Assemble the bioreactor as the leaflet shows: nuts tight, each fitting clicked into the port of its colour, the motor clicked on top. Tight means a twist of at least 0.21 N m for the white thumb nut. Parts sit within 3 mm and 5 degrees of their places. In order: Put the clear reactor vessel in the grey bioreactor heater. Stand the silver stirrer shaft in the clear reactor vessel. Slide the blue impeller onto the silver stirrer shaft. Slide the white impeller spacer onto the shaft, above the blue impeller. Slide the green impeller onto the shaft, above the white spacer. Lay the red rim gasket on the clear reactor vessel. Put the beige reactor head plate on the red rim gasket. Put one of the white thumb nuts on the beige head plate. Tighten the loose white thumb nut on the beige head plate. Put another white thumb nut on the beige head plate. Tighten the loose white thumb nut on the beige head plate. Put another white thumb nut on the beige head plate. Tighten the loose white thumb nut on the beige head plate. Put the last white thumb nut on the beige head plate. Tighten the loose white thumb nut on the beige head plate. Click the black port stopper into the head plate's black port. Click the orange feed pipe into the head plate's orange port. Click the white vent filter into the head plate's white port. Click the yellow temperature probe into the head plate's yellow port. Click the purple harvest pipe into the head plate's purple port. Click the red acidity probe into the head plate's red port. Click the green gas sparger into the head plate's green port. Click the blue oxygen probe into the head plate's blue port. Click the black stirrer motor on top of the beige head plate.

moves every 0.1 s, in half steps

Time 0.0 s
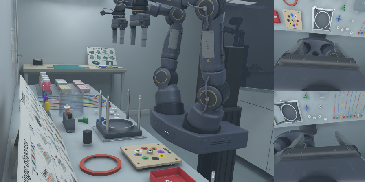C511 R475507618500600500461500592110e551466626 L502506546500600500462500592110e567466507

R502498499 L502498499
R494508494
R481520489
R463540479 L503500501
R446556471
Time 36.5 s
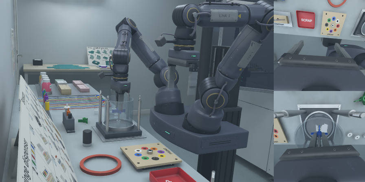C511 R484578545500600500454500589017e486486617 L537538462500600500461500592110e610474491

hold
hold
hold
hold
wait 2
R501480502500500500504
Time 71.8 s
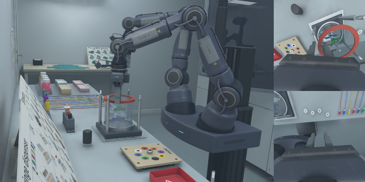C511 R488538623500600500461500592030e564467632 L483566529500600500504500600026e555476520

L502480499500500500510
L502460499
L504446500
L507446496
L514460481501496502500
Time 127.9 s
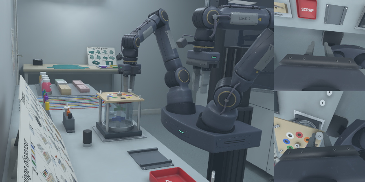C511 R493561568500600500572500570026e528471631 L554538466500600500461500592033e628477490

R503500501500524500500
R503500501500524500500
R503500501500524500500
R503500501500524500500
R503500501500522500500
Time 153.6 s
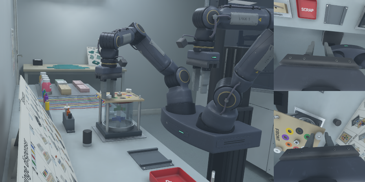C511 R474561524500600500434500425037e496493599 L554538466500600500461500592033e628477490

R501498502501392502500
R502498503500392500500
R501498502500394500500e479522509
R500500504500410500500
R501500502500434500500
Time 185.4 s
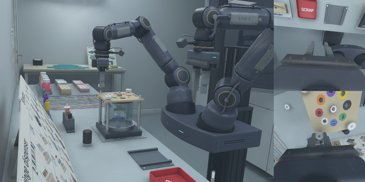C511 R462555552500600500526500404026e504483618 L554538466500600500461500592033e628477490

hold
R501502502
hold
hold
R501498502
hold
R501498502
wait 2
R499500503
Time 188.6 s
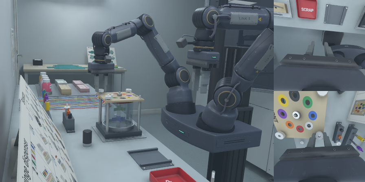C511 R462560552500600500414500448026e508480612 L554538466500600500461500592033e628477490

R502502499500612500500
R502502499498612501500
R501502502498610501500
R501502502500614500500
R501502502500610500500
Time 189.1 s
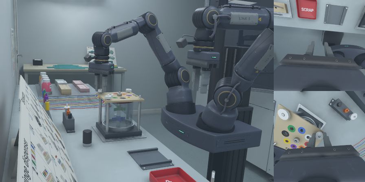C511 R462560552500600500418500557025e512478608 L554538466500600500461500592033e628477490

R500502500500610500500
R502502499500612500500
R502502499500612500500
R502502499500610500500
R502502499498610501500
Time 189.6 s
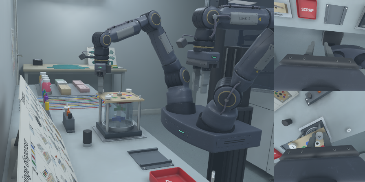C511 R462560552500600500507500600025e516476602 L554538466500600500461500592033e628477490

R502502499500610500500
R502502499500610500500
R502502499501614502500
R502502499500610500500
R502502499500612500500
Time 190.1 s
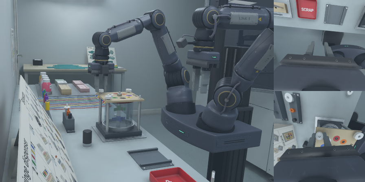C511 R462560552500600500589500545025e521475597 L554538466500600500461500592033e628477490

R502502499500610500500
R502502499500608500500
R502502499500586500500
R502502499500562500500
R500502500500532500500
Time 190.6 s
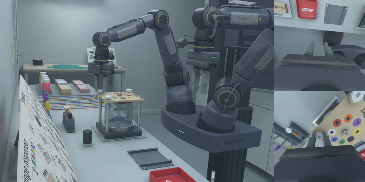C511 R462560552500600500593500464025e524475591 L554538466500600500461500592033e628477490

R500502500500512500500
hold
hold
R501498502
hold
hold
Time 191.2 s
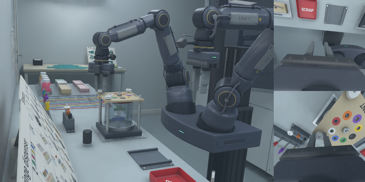C511 R462560552500600500591500459025e525475591 L554538466500600500461500592033e628477490

hold
R501498502500500500500
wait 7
R501498502500500500514
R501498502500500500512
hold
hold
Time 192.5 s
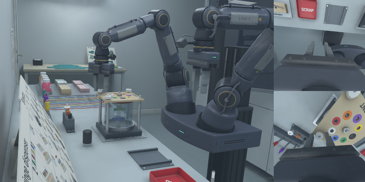C511 R462560552500600501591501459039e525475590 L554538466500600500461500592033e628477490

R502500503500496500500
R501502502497474499500
R500502500497446499500
R501502502500418500500
R501498502500398500500
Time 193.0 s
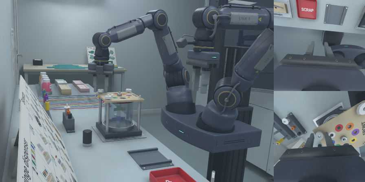C511 R462561552500600500600500505037e523475593 L554538466500600500461500592033e628477490

R501498502500392500500
R501498502500390500500
R502500503500392500500
R502498503500390500500
R501498502500390500500
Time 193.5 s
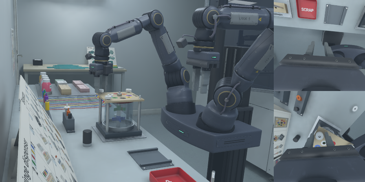C511 R462561552500600500547500589037e518475600 L554538466500600500461500592033e628477490

R501498502500392500500
R501498502500392500500
R501498502500390500500
R501500502500390500500
R502500503500390500500
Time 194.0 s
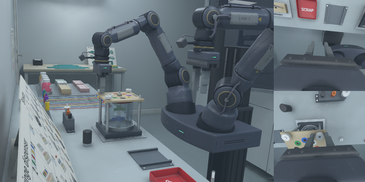C511 R462561552500600500449500586037e514477605 L554538466500600500461500592033e628477490

R502498503500388500500
R501498502500390500500
R501498502500392500500
R501500502500390500500
R501498502500388500500
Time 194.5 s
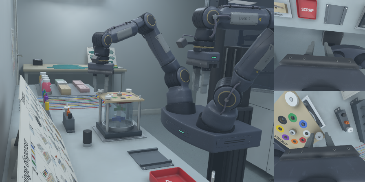C511 R462561552500600500400500499037e510479610 L554538466500600500461500592033e628477490

R501498502500390500500
R501498502500392500500
R501500502500390500500
R503500501500392500500
R502498503500392500500
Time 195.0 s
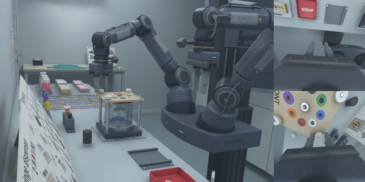C511 R462560552500600500441500420037e506482614 L554538466500600500461500592033e628477490

R502498503500390500500
R501500502500392500500
R501500502500414500500
R501498502500438500500
R503498501498464501500
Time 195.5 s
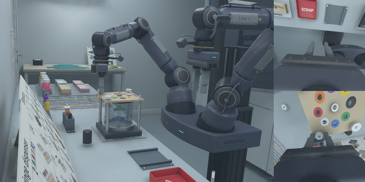C511 R462560552500600500526500403037e502485617 L554538466500600500461500592033e628477490

hold
R501498502500500500500
hold
hold
R503498501500500500463
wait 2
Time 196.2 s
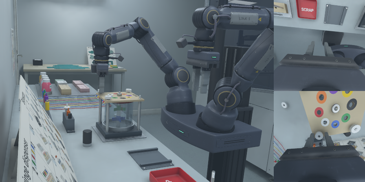C511 R462560552500600500528500404037e502485617 L554538466500600500461500592033e628477490

R501500502
hold
hold
R503500501500504500500
R503500501498526501500
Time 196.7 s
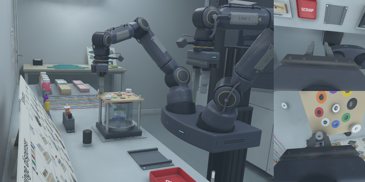C511 R462560552500600500524500403025e502485617 L554538466500600500461500592033e628477490

R503500501498554501500
R503500501500582500500
R503500501500600500500
R503500501500608500500
R502500499500612500500
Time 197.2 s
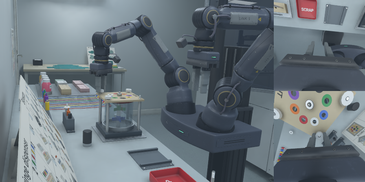C511 R462560552500600501443500418025e506482614 L554538466500600500461500592033e628477490

R502500499498610501500
R502500499498610501500
R502500499500608500500
R502500499498610501500
R502500499498610501500
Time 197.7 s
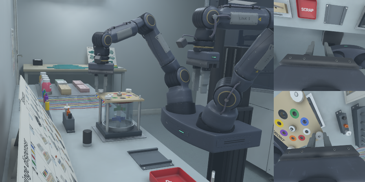C511 R462560552500600500400500506025e510479610 L554538466500600500461500592033e628477490

R502500499500610500500
R500500500500612500500
R500500500498612501500
R500500500498608501500
R500500500500608500500
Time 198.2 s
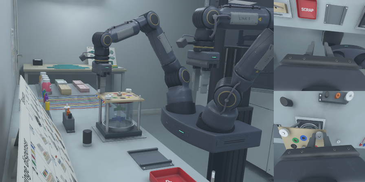C511 R462560552500600500455500589025e514477605 L554538466500600500461500592033e628477490

R500500500500608500500
R500500500500610500500
R500500500500610500500
R500500500501610502500
R500500500501612502500
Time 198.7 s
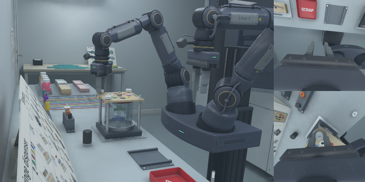C511 R462560552500600500553500585025e518475600 L554538466500600500461500592033e628477490

R500500500500612500500
R500500500500610500500
R500500500500610500500
R501500502500612500500
R501500502500606500500
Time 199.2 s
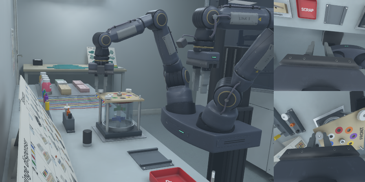C511 R462561552500600500600500498025e523475594 L554538466500600500461500592033e628477490

R501500502500588500500
R501500502500564500500
R501500502500534500500
hold
R501500502500502500500
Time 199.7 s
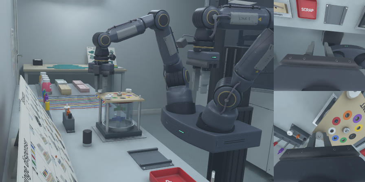C511 R462561552501600500591500459025e525475590 L554538466500600500461500592033e628477490

hold
R501500502501500502514
R501500502501500502512
hold
hold
hold
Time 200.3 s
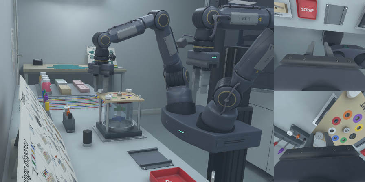C511 R462561552500600500591500459037e525475590 L554538466500600500461500592033e628477490

hold
R501498502498496501500
R501498502498474501500
R502498503500446500500
R502500503500418500500
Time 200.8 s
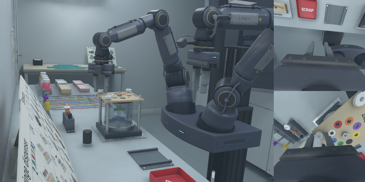C511 R462561552500600500599500486037e524475592 L554538466500600500461500592033e628477490

R501500502500398500500
R499498503500392500500
R501498502500392500500
R501498502500392500500
R501498502500390500500
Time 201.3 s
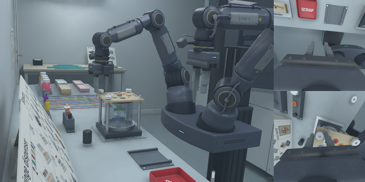C511 R462561552500600500564500577037e520475598 L554538466500600500461500592033e628477490

R501498502500390500500
R502500503500390500500
R502500503500390500500
R501498502500388500500
R501498502500392500500
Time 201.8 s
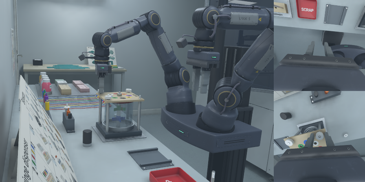C511 R462561552500600500466500594037e515476604 L554538466500600500461500592033e628477490

R501498502500388500500
R501500502500392500500
R501500502500390500500
R502500503500390500500
R502498503500390500500
